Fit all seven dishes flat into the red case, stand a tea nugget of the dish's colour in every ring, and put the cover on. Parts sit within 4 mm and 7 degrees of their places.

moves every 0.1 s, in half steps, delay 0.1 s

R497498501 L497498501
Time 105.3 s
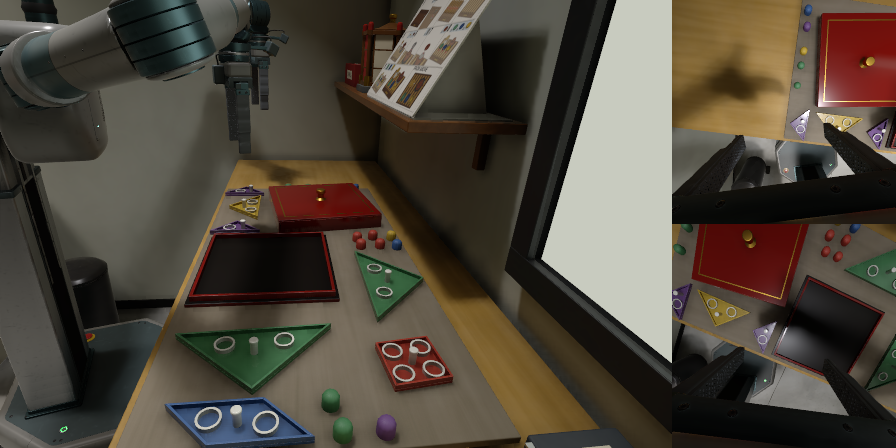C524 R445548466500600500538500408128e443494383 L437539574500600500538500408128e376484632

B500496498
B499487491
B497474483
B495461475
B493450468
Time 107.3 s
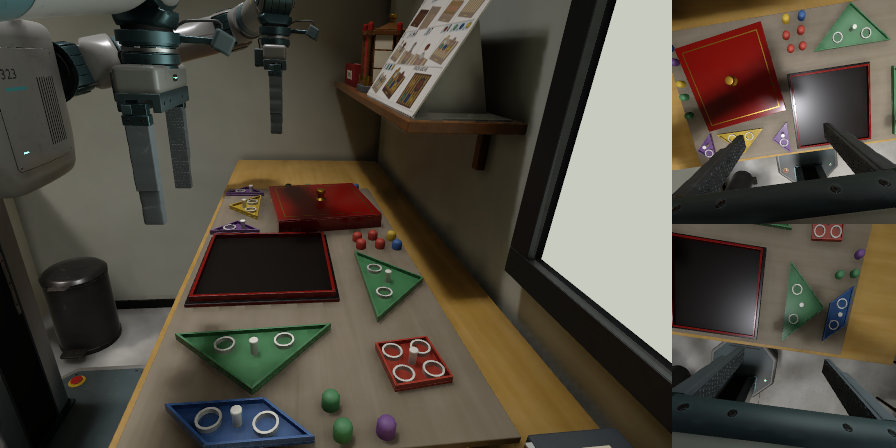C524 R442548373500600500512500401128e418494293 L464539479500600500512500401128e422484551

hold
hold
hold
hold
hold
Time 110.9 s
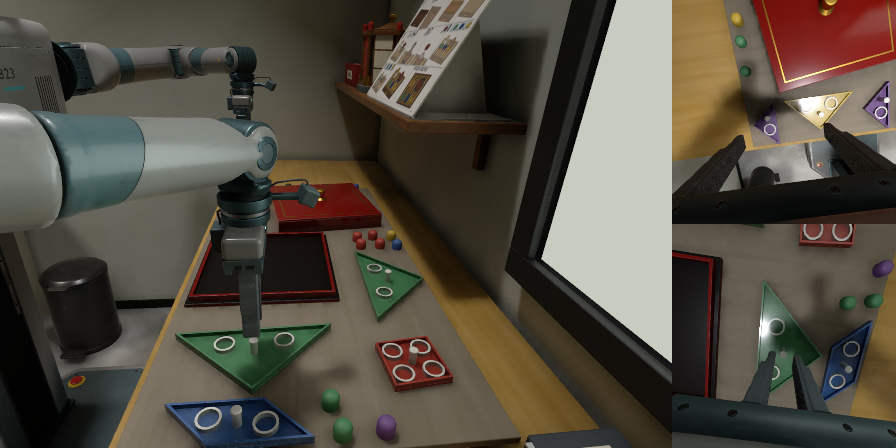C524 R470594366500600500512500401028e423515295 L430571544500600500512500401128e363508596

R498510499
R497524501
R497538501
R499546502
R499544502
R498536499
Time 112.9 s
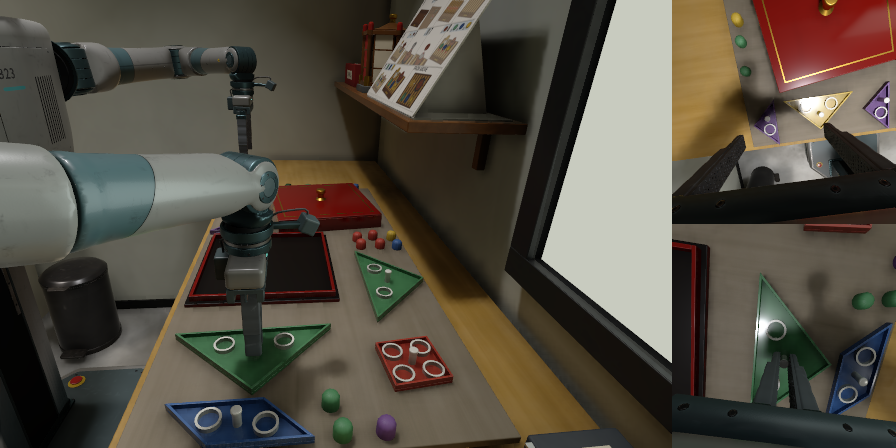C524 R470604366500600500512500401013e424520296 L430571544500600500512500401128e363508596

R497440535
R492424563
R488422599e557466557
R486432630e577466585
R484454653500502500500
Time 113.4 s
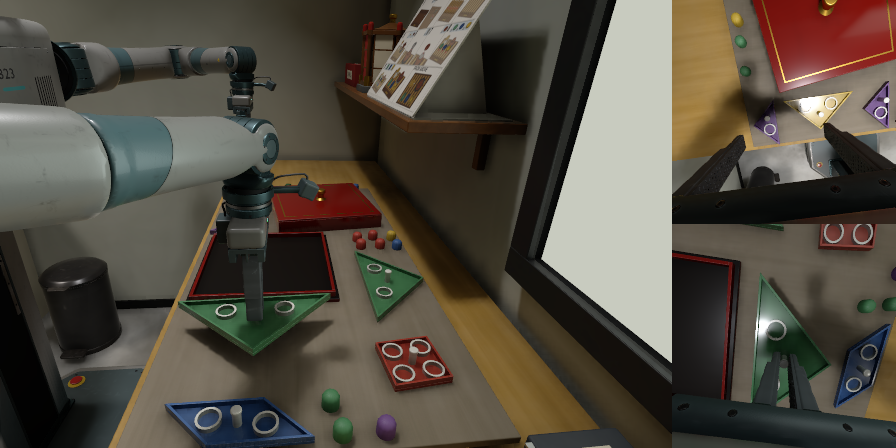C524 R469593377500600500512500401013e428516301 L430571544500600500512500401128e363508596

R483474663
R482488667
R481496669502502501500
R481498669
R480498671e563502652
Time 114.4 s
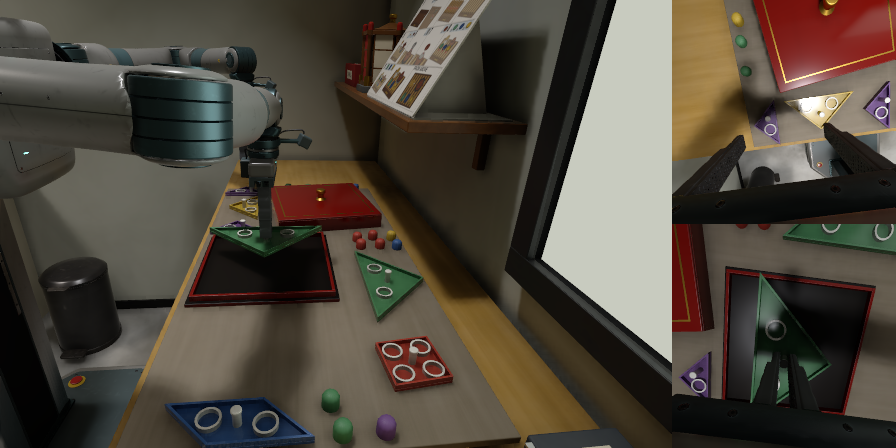C524 R462591442500600499509499400013e456515355 L430571545500600500512500401128e363508596

R490538573
R495524540
hold
hold
hold
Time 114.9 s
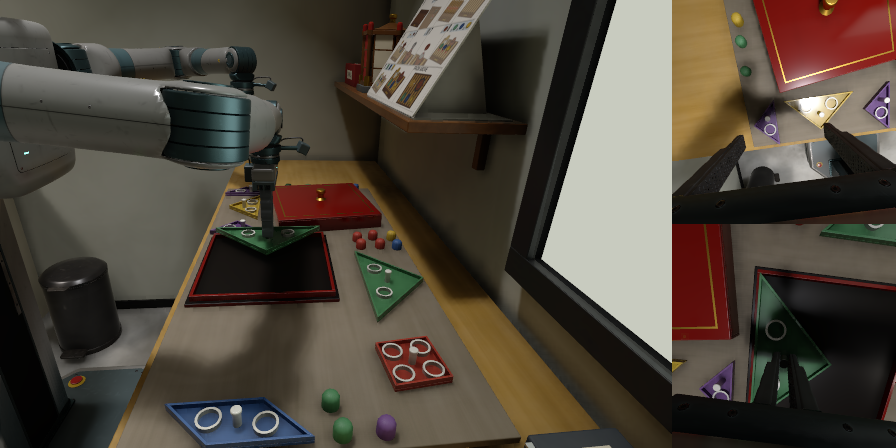C524 R461597455500600499509499400013e457520371 L430571544500600500512500401128e363508596

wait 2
R497500497
R497504497500502500500
R497506495
R497506497
R499506497
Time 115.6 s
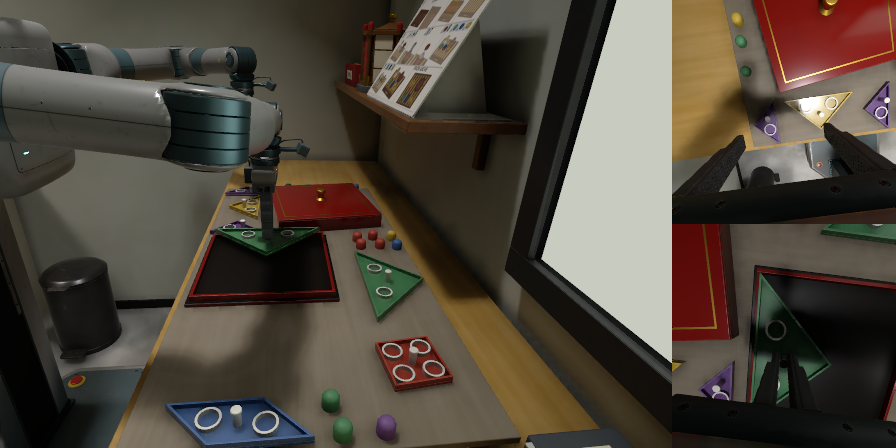C524 R461598455500600499508499400013e457521371 L430571545500600500512500401128e363508596

R499508497
R498508499
R497510501
R497510501
R497512501
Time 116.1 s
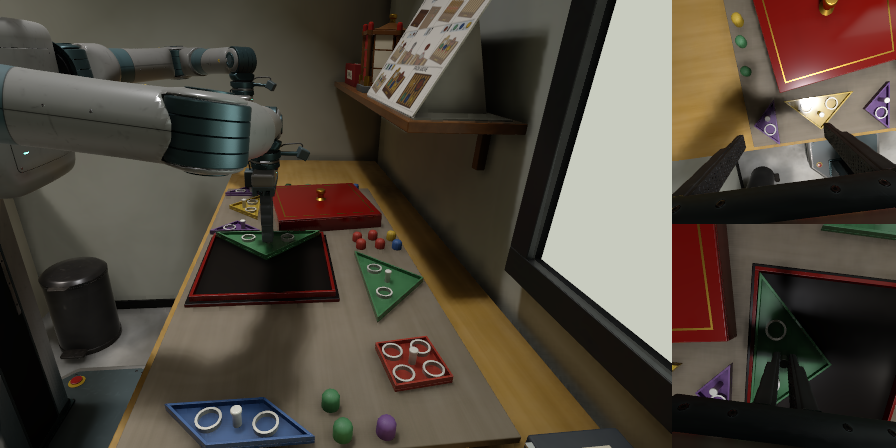C524 R461601455500600499508499400013e457522371 L430571545500600500512500401128e363508596

hold
R498504499
hold
hold
R498502499500500500510
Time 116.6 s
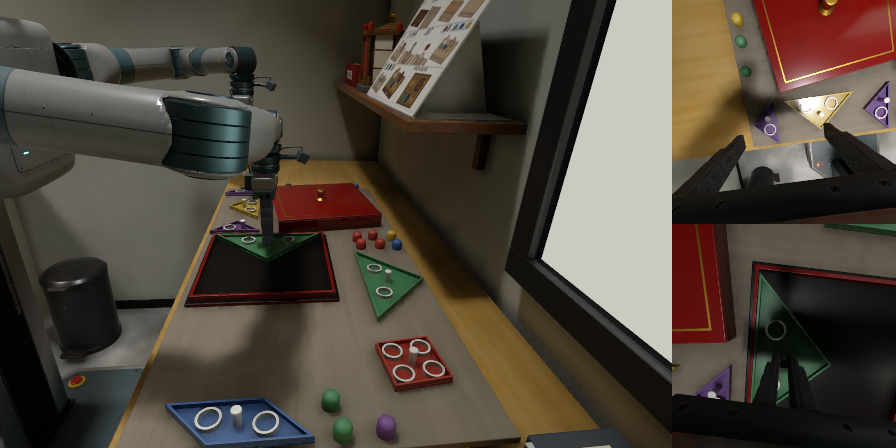C524 R461602455500600499508499400013e457523371 L430571544500600500512500401128e363508596

R498502499500500500509
hold
hold
R497494497
R497484497
R501468496
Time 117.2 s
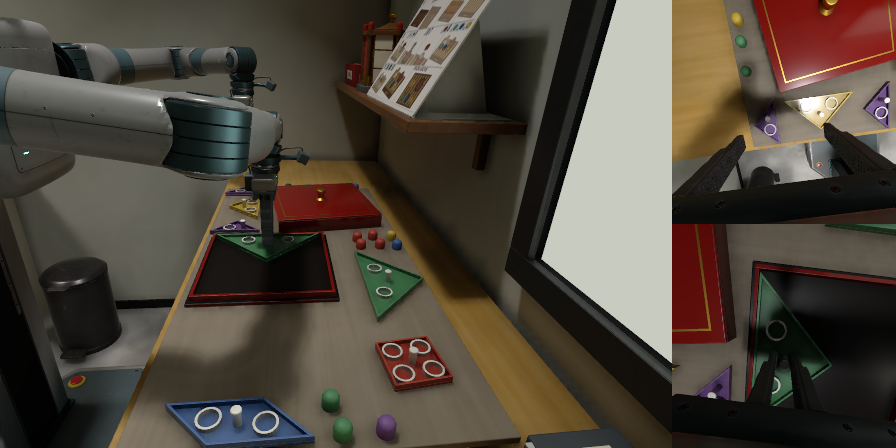C524 R461603455500600499508499400022e457523371 L430571545500600500512500401128e363508596

R511450493501502498500
R526438486499504496506
R552446471499506491500
R580462457498510489500
R608480444497514484500
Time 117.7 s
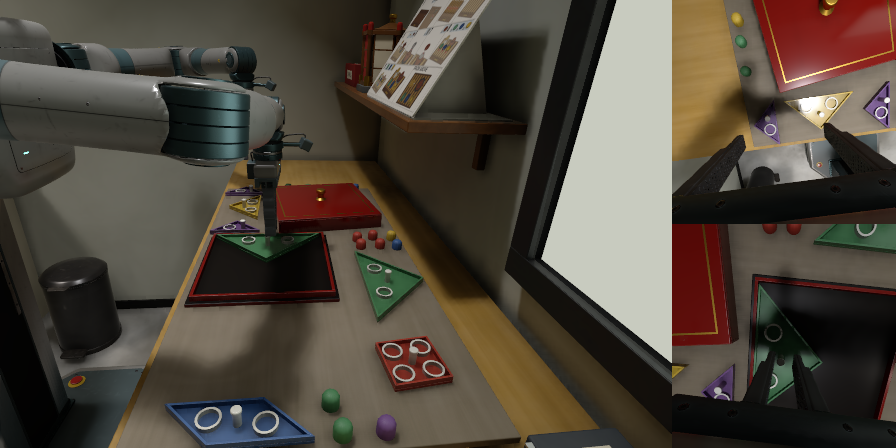C524 R464594454502600499507499400028e457518370 L430571545500600500512500401128e363508596

R628490433498516482500
R636496428498518480500
R643498426497518478500
R643498426497520478500
R644498424498520476500
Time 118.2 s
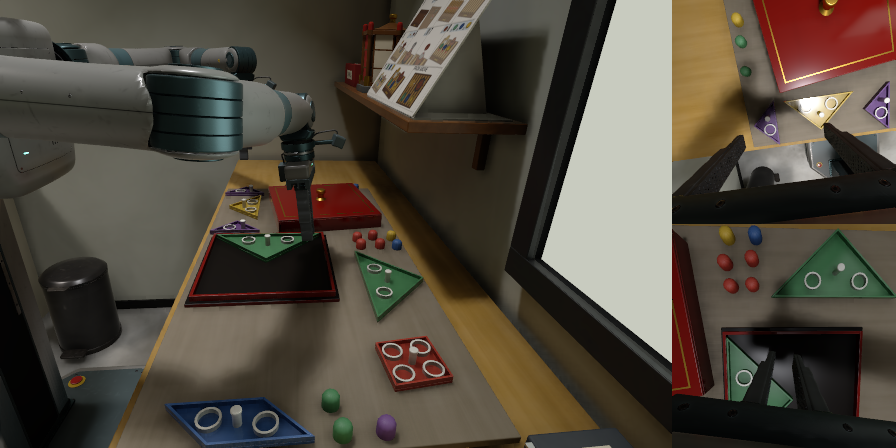C524 R489592442513599497496497400028e457515362 L430571544500600500512500401128e363508596

R646496425499518477500
R641496425499518477500
R633498431501516477500
R616500438501514479500
R590502452501512484500
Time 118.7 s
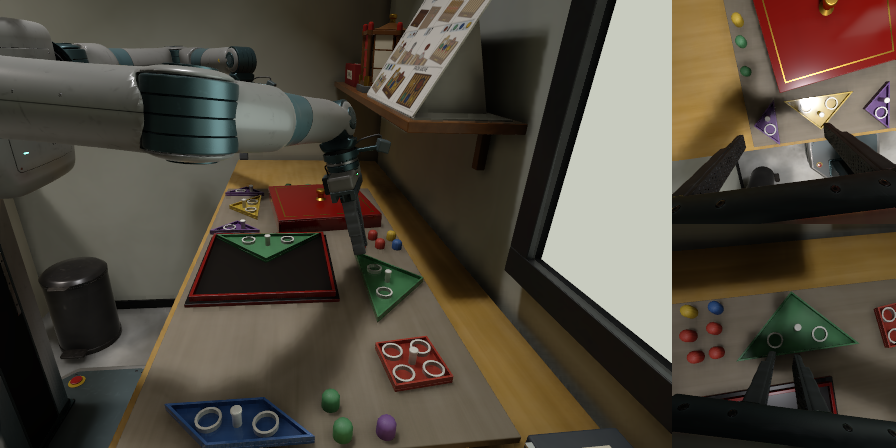C524 R517592428526596493483498402028e456515359 L430571544500600500512500401128e363508596

R560504467499508489500
R534502482
R514500490499502496500
hold
hold
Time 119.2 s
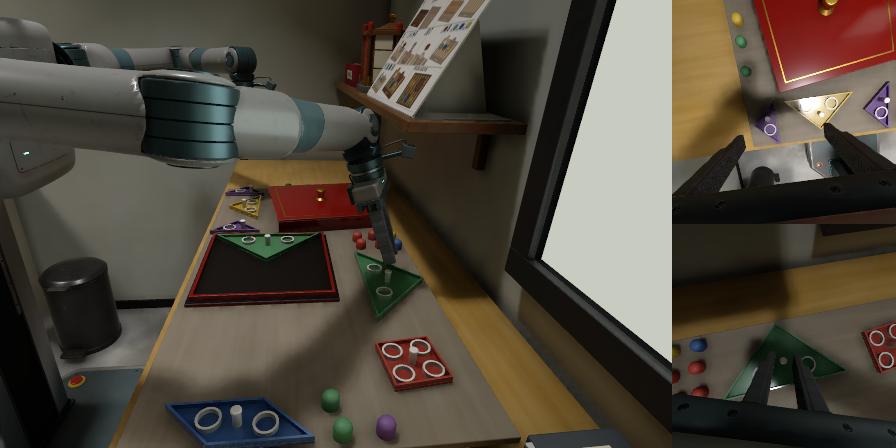C524 R530593422533594492477499403028e456516360 L430571545500600500512500401128e363508596

hold
R498510499
R498524499
R499538497
R499544497
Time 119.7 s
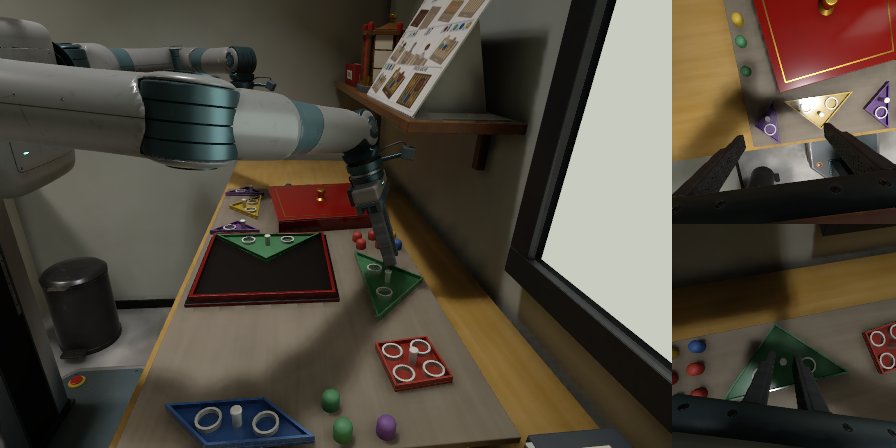C524 R530594422533594492477500403028e456517360 L430571545500600500512500401128e363508596

R499540497
R498534499
R496524499
R497514497
R499506497
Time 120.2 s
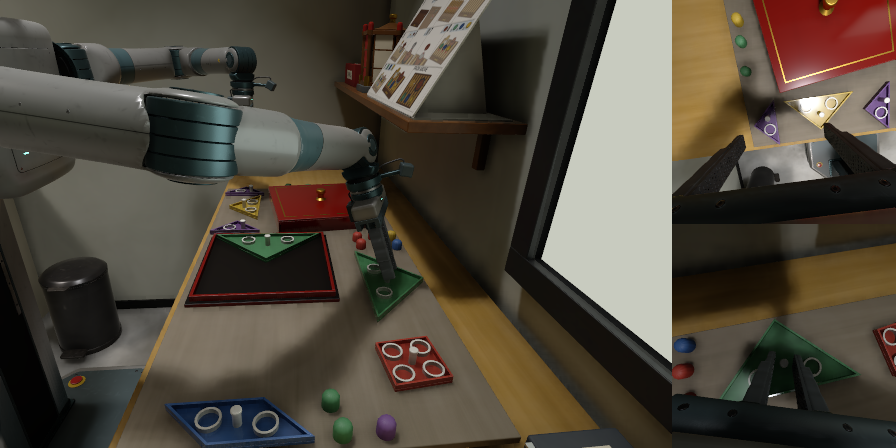C524 R530602422533594492477500403028e456522361 L430571544500600500512500401128e363508596

hold
hold
R498498499500500500480
hold
hold
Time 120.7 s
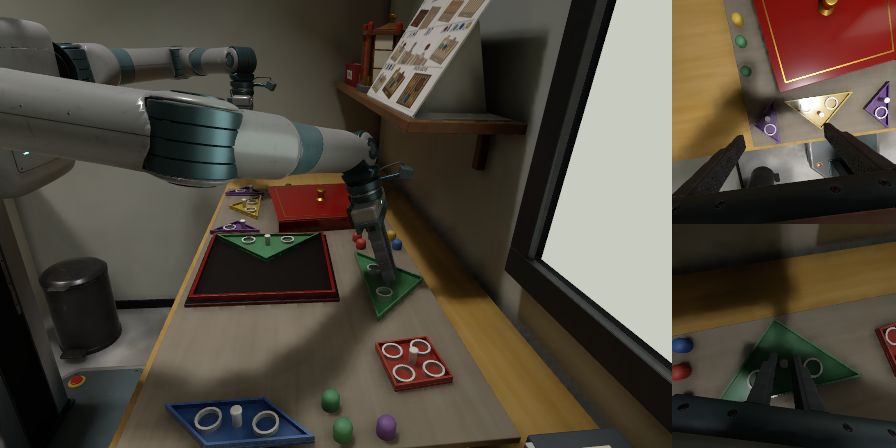C524 R530603421533594492477500403013e456522361 L430571545500600500512500401128e363508596

hold
R496498499500500500495
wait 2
R494484498
R485466499
R466440501
R439422507
R401422511
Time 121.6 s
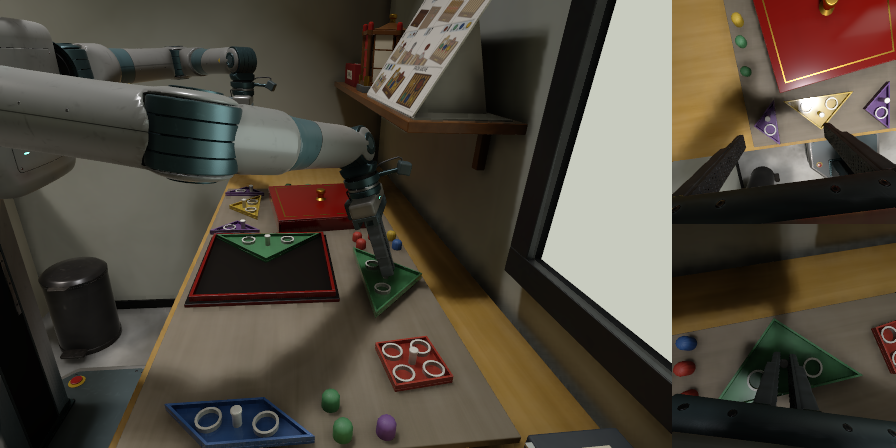C524 R528600422533594492477500403013e456520359 L431571545500600500512500401128e363508596

R371432513
R349456516e493468458
R340474518e493476470
R334490518e496488482
R331496519e498494493
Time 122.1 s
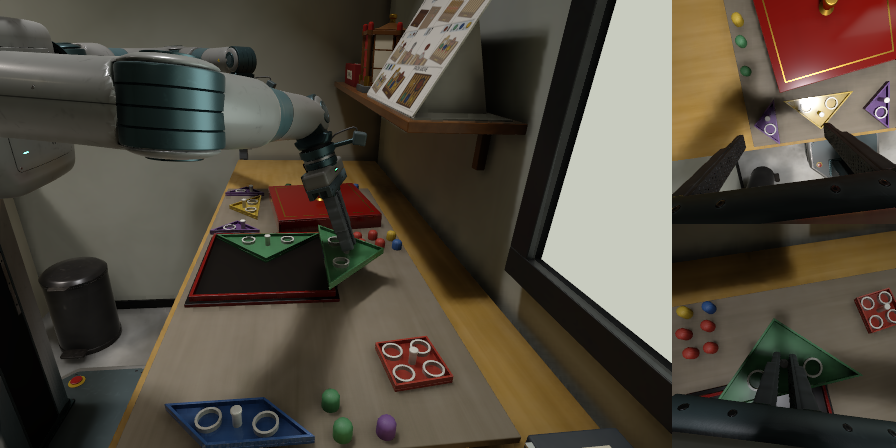C524 R505588425534594492477500403013e455512350 L430571545500600500512500401128e363508597

R331498519e501496504
R331498519e504502514
R331500519e507510530
R333506520e509516541
R342524518e511524554
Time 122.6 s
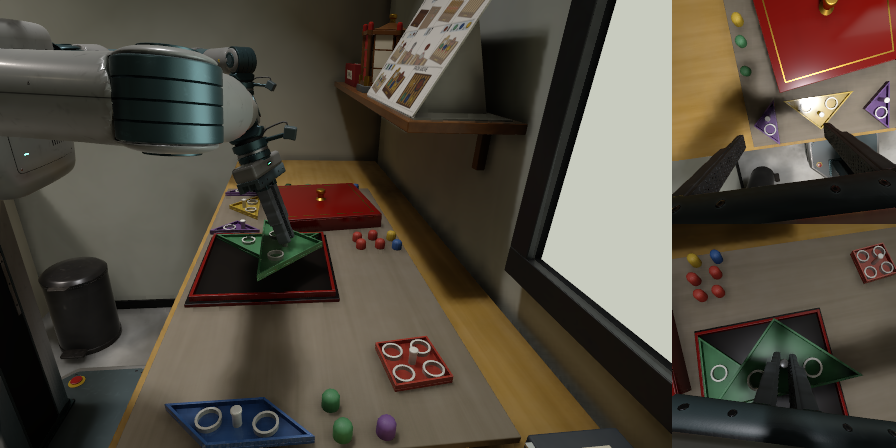C524 R472588429534594492477500403013e455511351 L430571545500600500512500401128e363508596

R360540516e510538558 Le502498501
R391544512
R423538508
R453526503
hold
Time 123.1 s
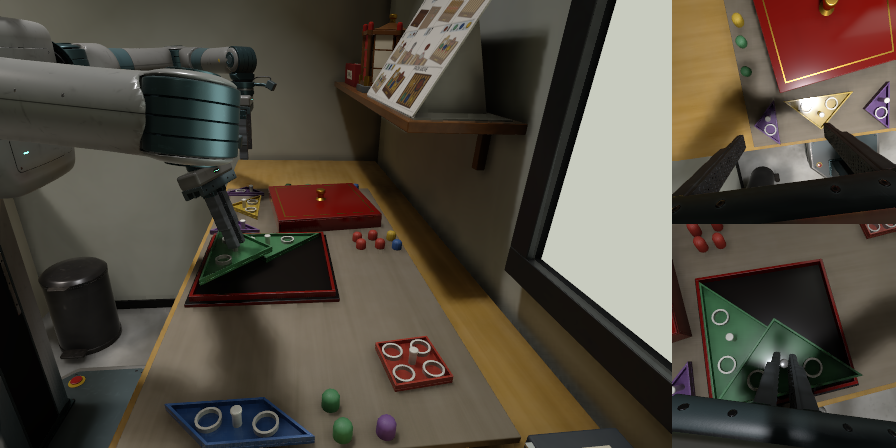C524 R447594432534594492477500403013e456517361 L430571545500600500512500401128e363508596

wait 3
R499498497
hold
hold
R499498497
hold
R499498497
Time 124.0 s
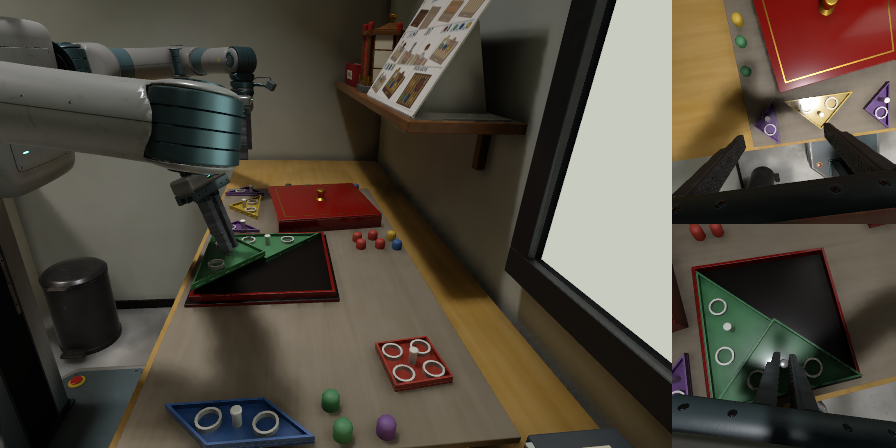C524 R444596432533594492477500403013e456519362 L430571545500600500512500401128e363508596

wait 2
R499498497
R499500496
R499504496
R499504496
R499506497
R498508499
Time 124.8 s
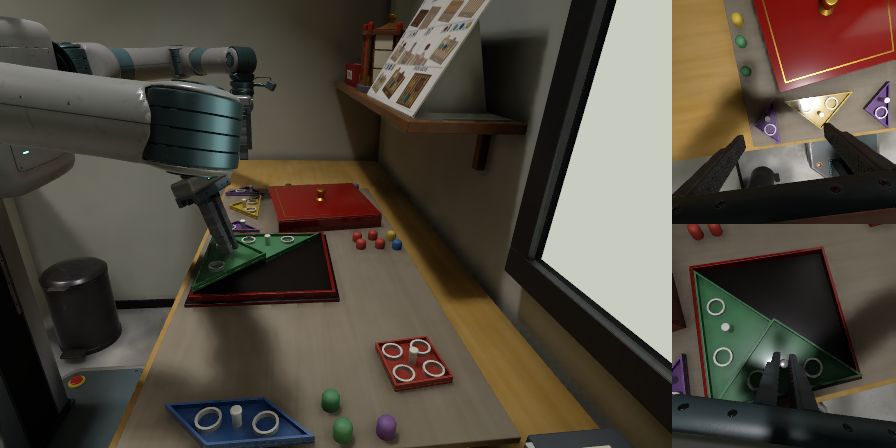C524 R445597432533594492477500403013e456520361 L430571545500600500512500401128e363508596

R498510499
R498512499
R498512499
R496512499
R496510499
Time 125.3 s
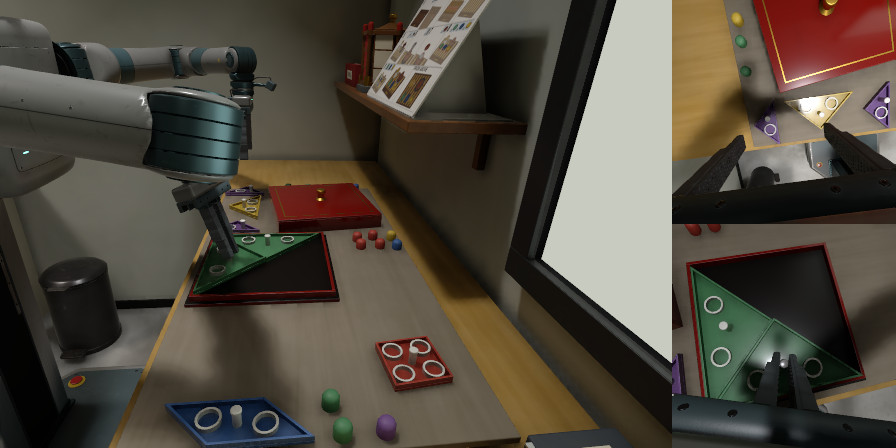C524 R445600432533594492477500403013e456522362 L430571545500600500512500401128e363508596

hold
hold
hold
R499500497500500500510
R499500497500500500509
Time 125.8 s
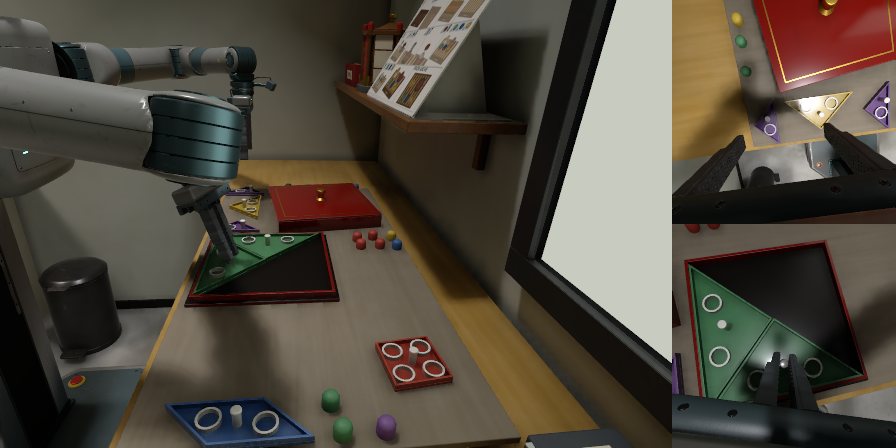C524 R445601432533594492477500403018e456523362 L430571544500600500512500401128e363508596

hold
hold
R499494497
R498482499
R500466494
R502448482
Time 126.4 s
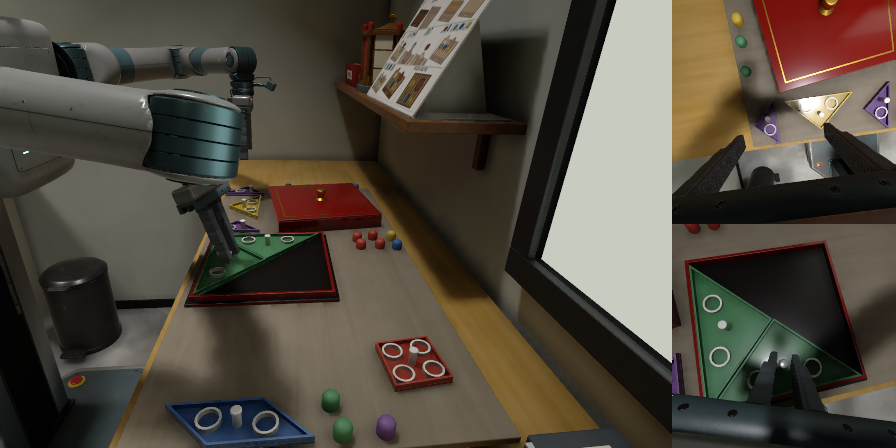C524 R445600432533594492477499403022e456522362 L430571545500600500512500401128e363508596

R508444458501500504506
R517454424502500507500
R527470389502500511500
R533486357504500514500
R540494338505500516500
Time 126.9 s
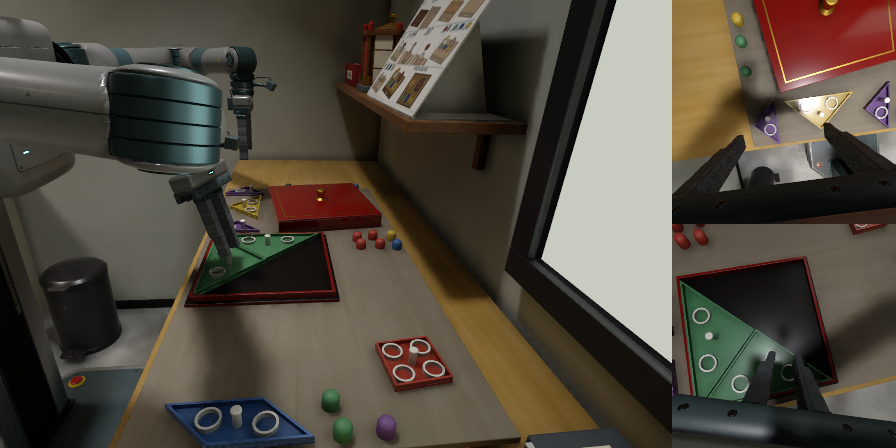C524 R448592420529595492477499403028e454515349 L430571545500600500512500401128e363508596

R541496328505500516500
R542498324505500516500e389484309
R541498322505500516500e379486326
R541498322505500516500e375488346
R541498322504500518500e377492370 Le504500499
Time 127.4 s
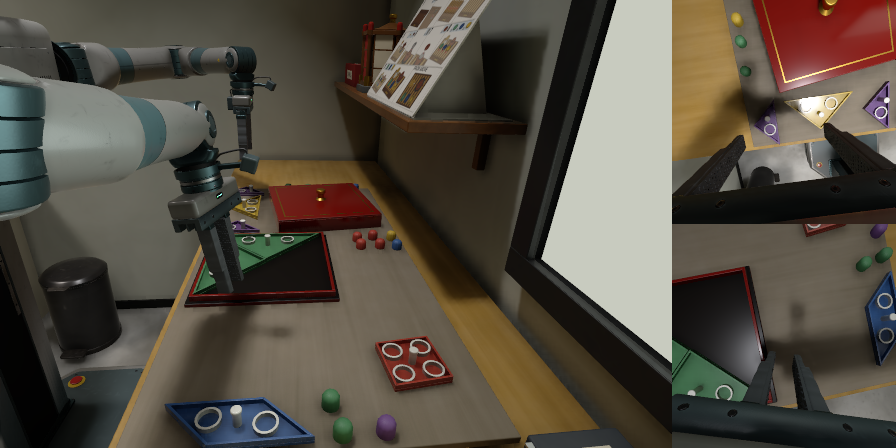C524 R457591386518598496477500403028e436512309 L430571544500600500512500401128e363508596

R543498322502500518500e385494391 Le504502499
R543498322503500516500e395496412 Le505502497
R541500328503500516500e409498431
R537504340504500514500
R532506363502500513500
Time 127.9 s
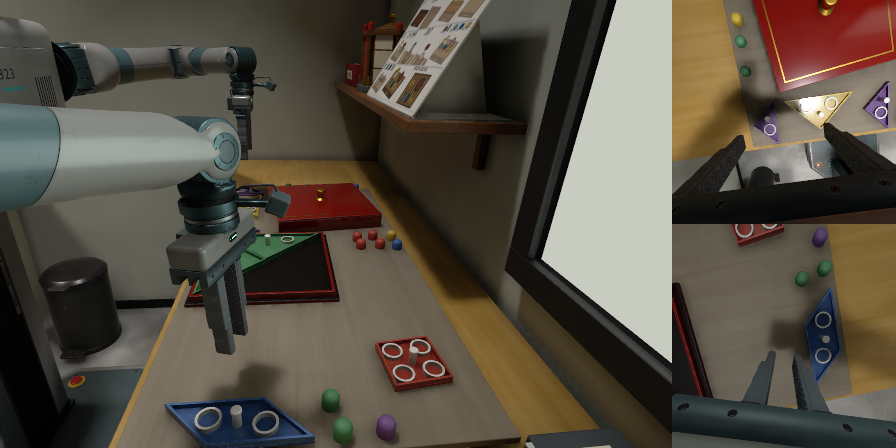C524 R466592352506600499477500403028e413511287 L430571544500600500512500401128e363508596

R524510396501500509500
R515510431500500506500
R508508463
hold
hold
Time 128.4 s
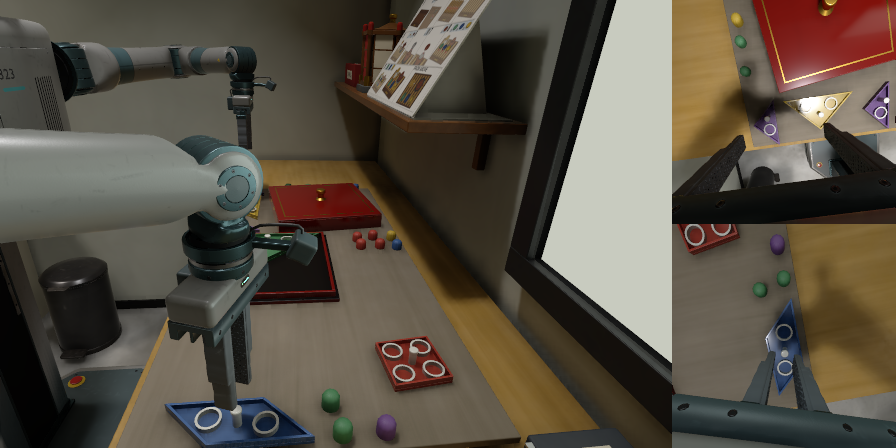C524 R470594335500600500477500403028e405512281 L430571544500600500512500401128e363508596

hold
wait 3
R497498503
hold
hold
hold
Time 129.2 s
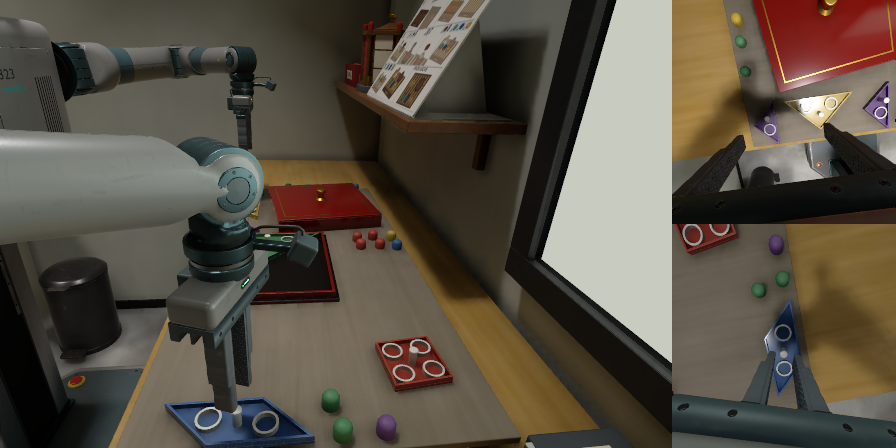C524 R470594335500600500477500403028e405512282 L430571544500600500512500401128e363508596

hold
R498510499
R498522499
R498536499
R498544499
R500542500
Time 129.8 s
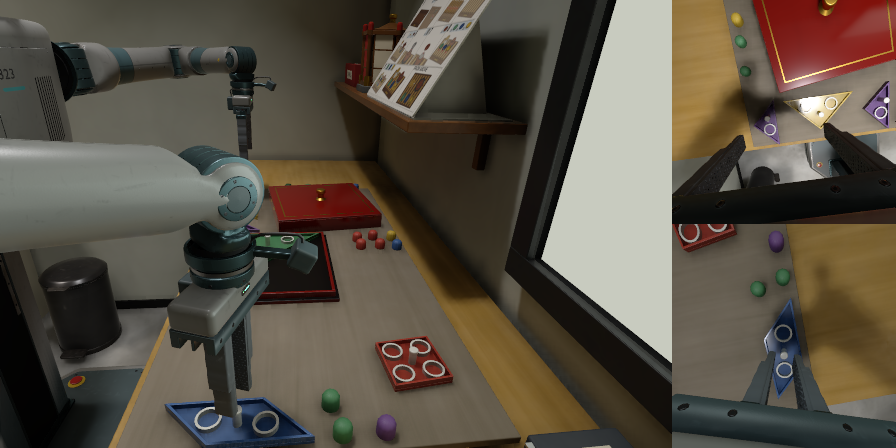C524 R470597335500600500477500403028e405513282 L430571544500600500512500401128e363508596

R498536499
R500524500
R498514499
hold
hold
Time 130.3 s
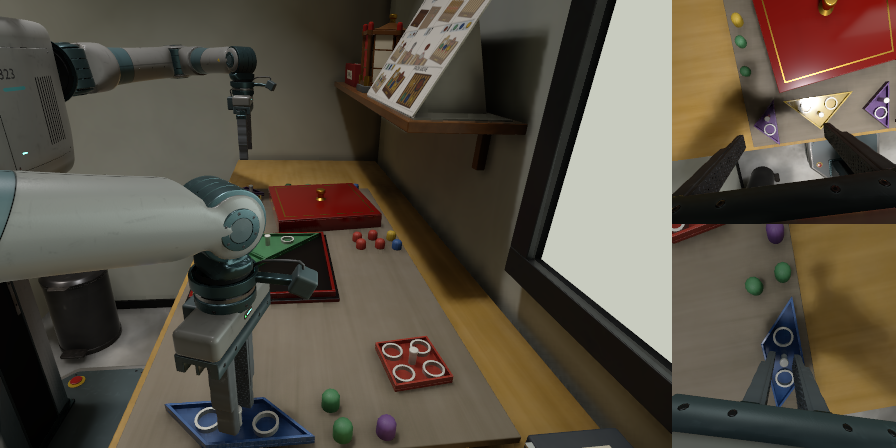C524 R470604335500600500477500403028e406516282 L430571544500600500512500401128e363508596

hold
R497498501501500498480
hold
hold
R498498499500500500500
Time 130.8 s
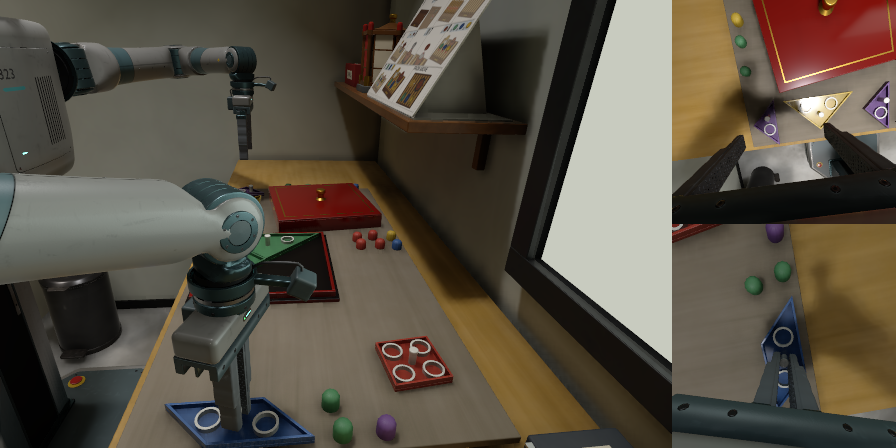C524 R470604335500600500477500403013e406516282 L430571544500600500512500401128e363508596

R498498499500500500495
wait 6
R499484502500502500500
R501466511500504500500
R504440533500514500500e521476511
R507424559500524500500
R512420595500538500500
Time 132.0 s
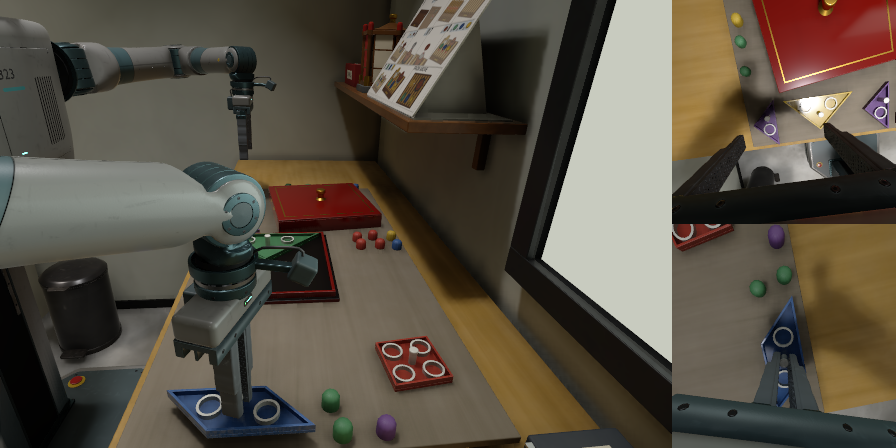C524 R471599337500600500473500404013e406515282 L430571544500600500512500401128e363508596

R517430626500550500500
R520452648500558500500
R522474659500562500500e607484591
R521488663500564500500
R523494664500566500500
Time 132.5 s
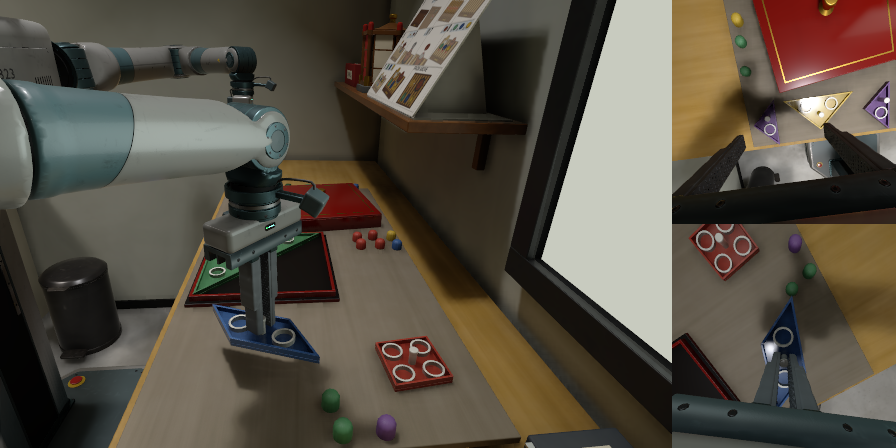C524 R475588363500600499441500419013e422510294 L430571544500600500512500401128e363508596

R521496663502568501500
R522498666503568499500
R520498665503568499500
R522498666501566498500e580502637
R523496664501566498500e572498643 Le502502501
